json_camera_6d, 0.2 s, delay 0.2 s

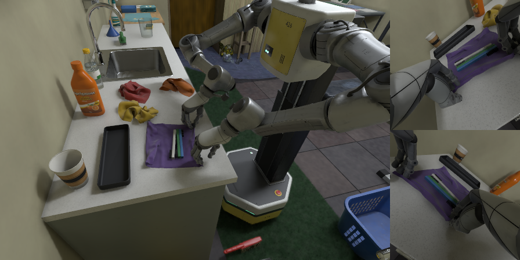R -10 -22 884, -3 77 63, -94 20 -28, 0, tips 18 46 133, 25 59 136, 7 58 134, -11 55 132. L 37 94 741, -5 73 68, 98 -8 16, 22, tips 16 -33 135, 26 -72 137, 6 -69 135, -11 -69 132. Base. Camera 1505, 3 -75 -66
{"right": {"position": [-0.010, -0.022, 0.884], "rotation": [0.341, 0.604, -0.720, -0.939, 0.196, -0.281], "gripper": 0.000, "thumb": [0.018, 0.046, 0.133], "index": [0.025, 0.059, 0.136], "middle": [0.007, 0.058, 0.134], "ring": [-0.011, 0.055, 0.132]}, "left": {"position": [0.037, 0.094, 0.741], "rotation": [-0.170, -0.680, 0.713, 0.984, -0.080, 0.159], "gripper": 0.022, "thumb": [0.016, -0.033, 0.135], "index": [0.026, -0.072, 0.137], "middle": [0.006, -0.069, 0.135], "ring": [-0.011, -0.069, 0.132]}, "base": [0.000, 0.000, 0.000]}

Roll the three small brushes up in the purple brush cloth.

{"right": {"position": [-0.010, -0.022, 0.885], "rotation": [0.341, 0.604, -0.720, -0.939, 0.196, -0.281], "gripper": 0.000, "thumb": [0.019, 0.057, 0.128], "index": [0.023, 0.050, 0.132], "middle": [0.007, 0.056, 0.133], "ring": [-0.011, 0.055, 0.131]}, "left": {"position": [0.016, 0.089, 0.731], "rotation": [-0.139, -0.685, 0.715, 0.989, -0.058, 0.136], "gripper": 0.038, "thumb": [0.014, -0.023, 0.134], "index": [0.025, -0.077, 0.136], "middle": [0.006, -0.077, 0.135], "ring": [-0.011, -0.079, 0.132]}, "base": [0.000, 0.000, 0.000]}
